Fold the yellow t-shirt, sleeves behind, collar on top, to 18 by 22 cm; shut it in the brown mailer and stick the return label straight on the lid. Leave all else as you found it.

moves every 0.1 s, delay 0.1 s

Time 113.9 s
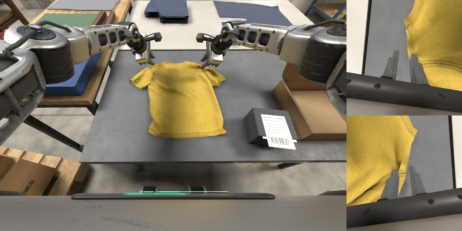C558 R535607393474588539499459591022e574538307 L474608398526585546500547412023e439540308 E500558

R509477496499500501500 L492477493498500499500
R516477489497499502500 L487477485495501498500
R521477484495499503500 L483477478493501497500e466476494
R522477482494499504500 L482476475493501496500
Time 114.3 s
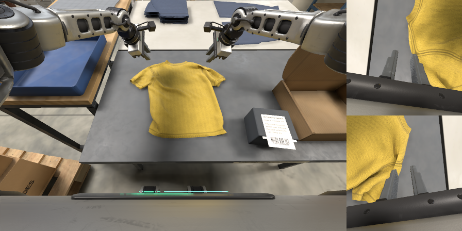C558 R541597390472589537499461592025e581532305 L470598394528587541500543410026e429531308 E500558

R522477482494499504500 L481477475492502496500
R522477482495498504500 L481477475492502496500
R522477482495498504500 L481477475492502496500
R523477482494499504500 L481476475492502496500
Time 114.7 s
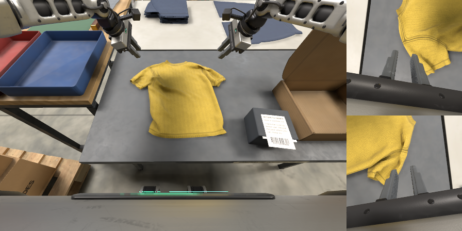C558 R550587382466589529500469595025e593526300 L462588383533589531501533406026e414523303 E500558

R518481486495499503500e514490490 L485481480493502496500
R509491493e506492495 L493490490
L498498498
R500501500
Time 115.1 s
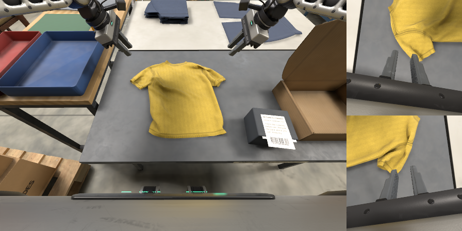C558 R556581377463589524499473596025e599522296 L456581377538589524500526403026e406519299 E500558

L500500500
hold
R499502492499500500500 L502502492499500501500
R497505476497500499500 L507505476497499502500
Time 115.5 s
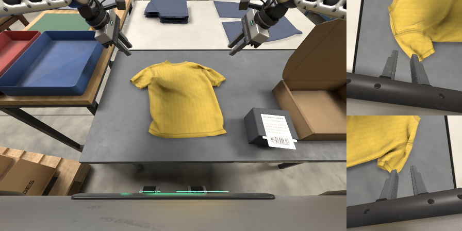C558 R556581377463590524499474596025e599522296 L457581376538590524500526403026e406519299 E500558

R496507462496501498503 L510507462496499503503e486487489
R496507456496501497500 L511507457496500503500e487485489
R496509456496500497500 L512508457496500503500
R495509456495500497500 L512509457495500503500
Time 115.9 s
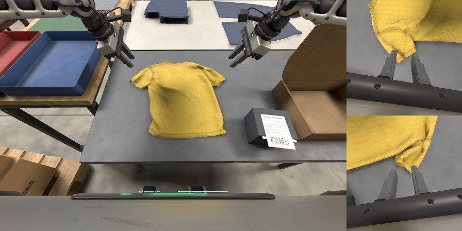C558 R555584361466592520499479598028e607521289 L461584361534592519500521402029e401515295 E500558

R495509456495500497500 L511508457495499503500
R495508457495500497500 L511507458495499502500
R495508457495500497504 L512508457495500502503
R495508457495500497500 L512509457495500503500e501490498
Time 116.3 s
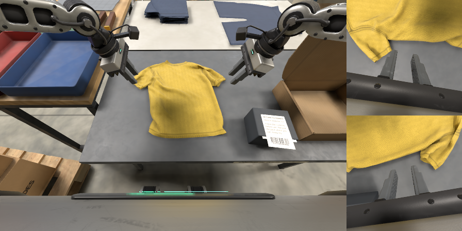C558 R552588342470594514499485599028e613520282 L466588342530594513500514401029e398511292 E500558

R495508456495500497500 L512508457495500503500e502490499
R495508456495500497500 L512507458496500503500
R495508457495501498500 L511508457496500503503
R495508457495501498500 L512508457495500503500
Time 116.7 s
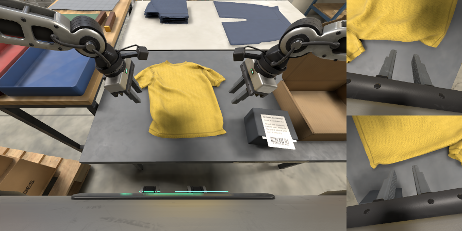C558 R550591323474596507499492600032e618520276 L471591324526596508500508400035e398508291 E500558

R496509456495500497503e506500490 L512508458495500503500
R495508456495500497500e505498492 L512508458495500503500
R496506465496500498500 L509506465496500502500
R498503482 L505503482
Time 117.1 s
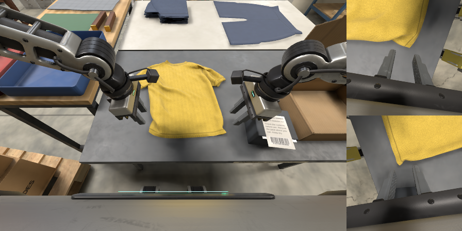C558 R548595305478598501499499600032e621520271 L476595305521598501500501400035e401507293 E500558

hold
L500500500
hold
R500500500
hold
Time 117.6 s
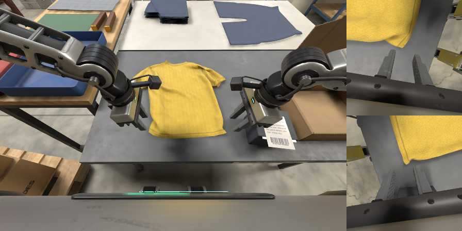C558 R548595302479598500499500600035e621521270 L477595303521598500500500400035e402507294 E500558

hold
R497514502 L504514501500500500503
R495528505 L508528502500500500505e509524512
R494535506 L510534502e513529514
R494532506 L509532502e513525512
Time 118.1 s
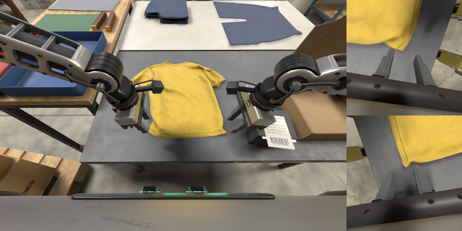C558 R547601303479598500499500600035e619523273 L478601303521598500500500400040e405511297 E500558

R496525503 L506525501
R498518501 L503518501
R498514500 L502515500
R498513500 L501513500e500513501
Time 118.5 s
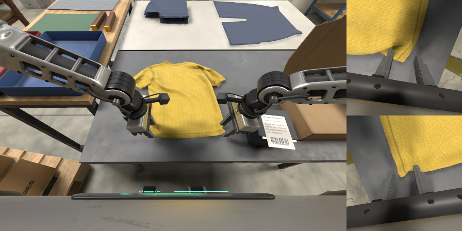C558 R545612305479598500499500600035e616527278 L481612304521598500500500400040e409519301 E500558

R499508500e497502505 L501508500e499511501
R500503500
L500501500
R501502500500500499493 L500501500500500500492
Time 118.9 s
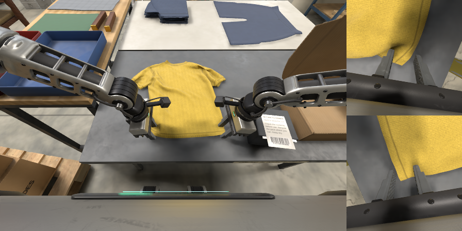C558 R545615305478598500499499600035e615528280 L482615304521598500500500400040e409523301 E500558

hold
R500502500499500500500
hold
hold
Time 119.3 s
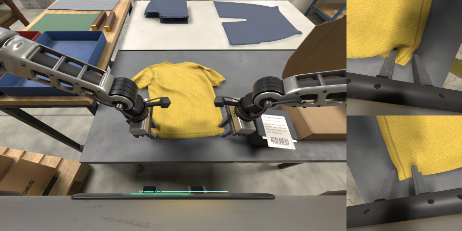C558 R545615305479598501499499600028e615528280 L482615304521598500500500400032e409523301 E500558

hold
R500502499499500500490 L500501500499500500490
R500502499499500500490 L500501500499500500490
R501502499499500500503
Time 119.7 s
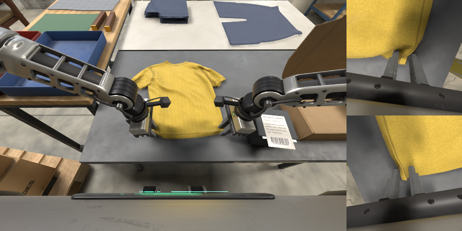C558 R544615305479598501499499600018e615528280 L482615304521598500500500400022e409523301 E500558

L499501499
hold
hold
R501502499500500500490 L500501500500500501490
R501502499500500500490 L500501500500500501490
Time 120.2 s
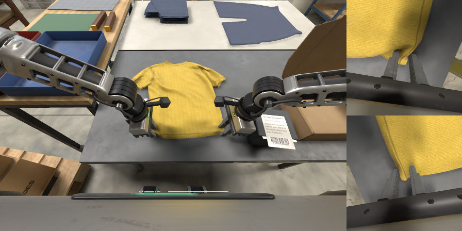C558 R544615305479598500499499600021e615528280 L482615304521598500500500400022e409523301 E500558

L500501500500500500490
hold
hold
hold
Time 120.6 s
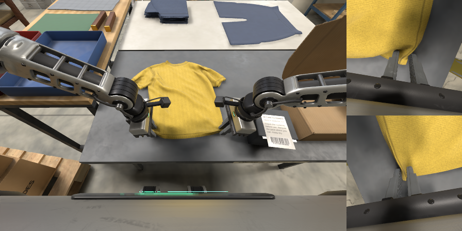C558 R545615305479598501499499600012e615528280 L482615304521598500500500400022e409523301 E500558

R500502499499500500503 L500501499499500500504
hold
hold
R501502499499500499497
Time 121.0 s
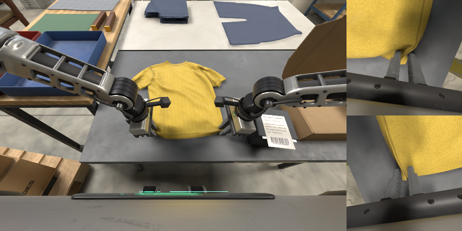C558 R544615305479598501499499600015e615528280 L482615304521598500500500400016e409523301 E500558

R501502499499500500493 L499501500500500500492
hold
hold
hold
